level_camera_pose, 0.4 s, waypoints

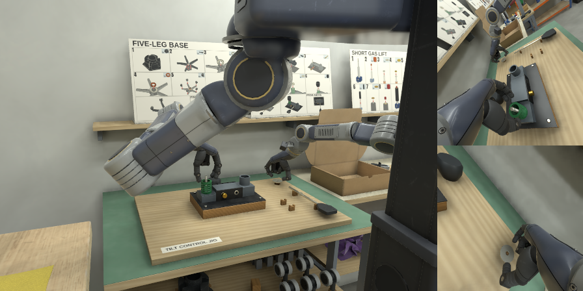R 245 411 1168, 0 100 -1, -65 1 76, 31, tips 16 16 107, 16 79 108, 6 43 74, -10 40 66, -21 39 59. L -36 318 933, 0 100 0, -76 0 -65, 48, tips 15 -15 125, 24 -78 126, 6 -77 125, -10 -41 65, -21 -40 58. Base. Camera 448, 0 22 97, 100 -1 0
R561603542500600499435501576031t500500500i500500500m500500500r500500500l500500500 L491579483500600500424500435048t500500500i500500500m500500500r500500500l500500500 B500500500

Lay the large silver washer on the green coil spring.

R561606542500600499435501576025t501504499i501495500 L475571476500600500437500423061t500507500i500493499m500493500r500500501l500501501
